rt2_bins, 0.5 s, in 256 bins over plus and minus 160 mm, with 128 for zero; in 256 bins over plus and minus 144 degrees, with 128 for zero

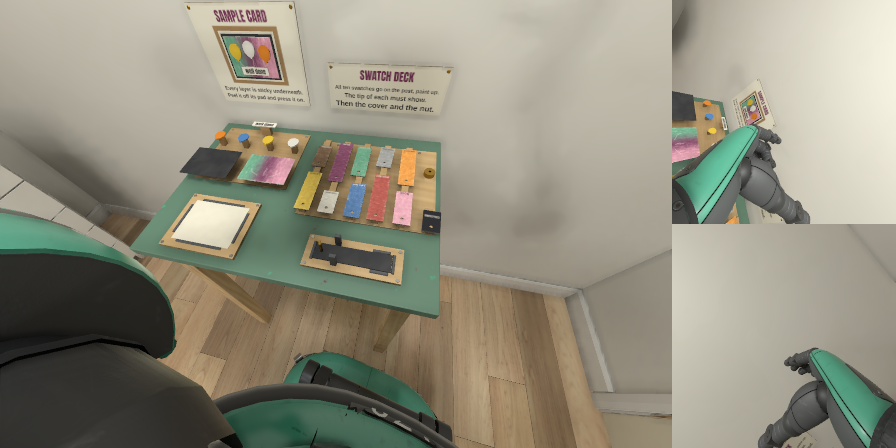R 502 -129 1256, 63 78 -4, 78 -62 11, 96, tips 15 -12 123, 21 106 124, 4 106 125, -13 107 122, -28 104 102. L 486 205 1234, 94 -34 -5, -32 -91 27, 72, tips 15 12 123, 15 -105 124, 6 -44 77, -10 -40 71, -21 -38 70. Base. Head 23 47. Camera 144 31 1243, 50 26 -82, 38 -92 -7

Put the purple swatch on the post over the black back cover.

0 128 128 128 128 128 128 0 128 128 128 128 128 128 128 128 128 128 128 128 128 128 128 130 131 124 125 131 128 96 128 122 129 128 140 128 128 128 128 129 128 127 128 128 127 128 128 128 128 128
